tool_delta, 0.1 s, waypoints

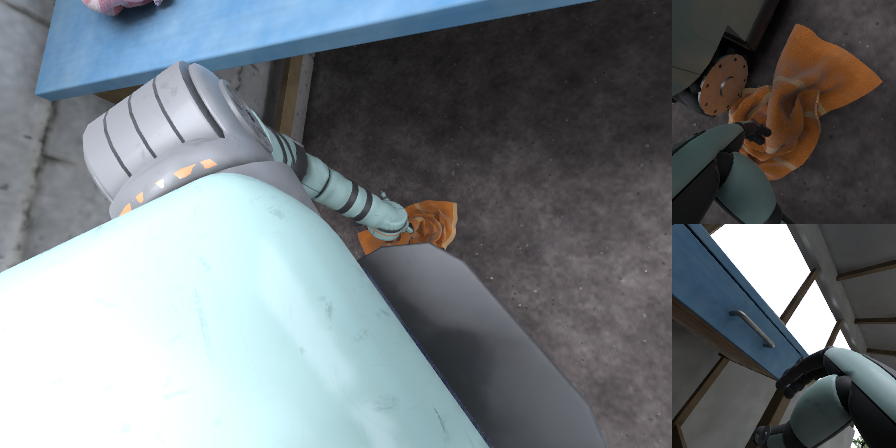R 411 417 -96, 39 52 76, 45 -83 33, 40, tips 12 13 104, 18 66 105, 4 66 105. L -237 871 184, -27 64 72, -28 -77 57, 81, tips 13 31 89, 18 -110 90, 4 -110 91. Base. Head 57 63. Camera 1018, -43 89 15, 90 44 0

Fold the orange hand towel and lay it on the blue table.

R500500500500500500500t500500500i500500500m500500500 L506500499500508493500t500500500i500500499m500500500 B501500500 E499499
